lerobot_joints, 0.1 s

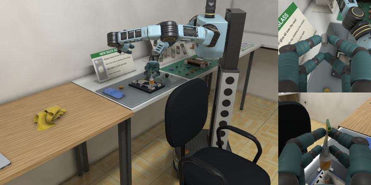R joints 59 8 -90 84 135 -13 13, 396 258 117, -1 98 -17, 100 1 0, 0, tips 18 -5 130, 19 10 130, -19 15 130, -19 -12 130. L joints 107 34 -130 51 1 91 157, 553 172 240, -24 -84 -48, -94 33 -11, 10, tips 18 13 130, 19 -13 130, -19 -6 131, -19 5 131. Torso joints 663. Base. Camera 301 1733 685, 11 -90 -43, -99 -12 0
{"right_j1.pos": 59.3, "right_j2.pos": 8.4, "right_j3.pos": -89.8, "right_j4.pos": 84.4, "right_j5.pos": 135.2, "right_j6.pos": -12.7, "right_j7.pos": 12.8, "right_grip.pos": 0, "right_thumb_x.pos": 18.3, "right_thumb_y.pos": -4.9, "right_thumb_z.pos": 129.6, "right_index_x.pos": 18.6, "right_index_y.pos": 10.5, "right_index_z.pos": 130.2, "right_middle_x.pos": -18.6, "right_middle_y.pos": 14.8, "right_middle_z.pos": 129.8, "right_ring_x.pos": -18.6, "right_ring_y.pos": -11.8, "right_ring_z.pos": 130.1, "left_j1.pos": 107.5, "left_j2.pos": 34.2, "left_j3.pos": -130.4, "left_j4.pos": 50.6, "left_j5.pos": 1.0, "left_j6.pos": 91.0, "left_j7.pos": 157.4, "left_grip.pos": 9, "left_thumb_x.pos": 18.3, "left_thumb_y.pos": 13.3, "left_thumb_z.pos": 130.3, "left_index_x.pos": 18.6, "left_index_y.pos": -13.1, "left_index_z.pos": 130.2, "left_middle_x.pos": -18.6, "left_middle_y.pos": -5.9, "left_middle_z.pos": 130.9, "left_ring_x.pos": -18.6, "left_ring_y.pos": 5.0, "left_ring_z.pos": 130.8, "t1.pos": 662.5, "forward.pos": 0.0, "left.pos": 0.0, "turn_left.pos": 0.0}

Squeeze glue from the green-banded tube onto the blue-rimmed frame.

{"right_j1.pos": 59.8, "right_j2.pos": 8.8, "right_j3.pos": -90.1, "right_j4.pos": 85.1, "right_j5.pos": 135.2, "right_j6.pos": -12.4, "right_j7.pos": 13.2, "right_grip.pos": 0, "right_thumb_x.pos": 19.3, "right_thumb_y.pos": 7.6, "right_thumb_z.pos": 122.1, "right_index_x.pos": 17.6, "right_index_y.pos": -11.0, "right_index_z.pos": 118.2, "right_middle_x.pos": -19.6, "right_middle_y.pos": -8.7, "right_middle_z.pos": 117.8, "right_ring_x.pos": -19.6, "right_ring_y.pos": 10.7, "right_ring_z.pos": 117.6, "left_j1.pos": 107.5, "left_j2.pos": 34.2, "left_j3.pos": -130.4, "left_j4.pos": 50.6, "left_j5.pos": 1.0, "left_j6.pos": 91.0, "left_j7.pos": 157.4, "left_grip.pos": 0, "left_thumb_x.pos": 18.3, "left_thumb_y.pos": 5.5, "left_thumb_z.pos": 127.2, "left_index_x.pos": 18.6, "left_index_y.pos": -1.0, "left_index_z.pos": 125.5, "left_middle_x.pos": -18.6, "left_middle_y.pos": 8.7, "left_middle_z.pos": 124.0, "left_ring_x.pos": -18.6, "left_ring_y.pos": -10.1, "left_ring_z.pos": 123.2, "t1.pos": 662.5, "forward.pos": 0.1, "left.pos": 0.1, "turn_left.pos": 0.0}
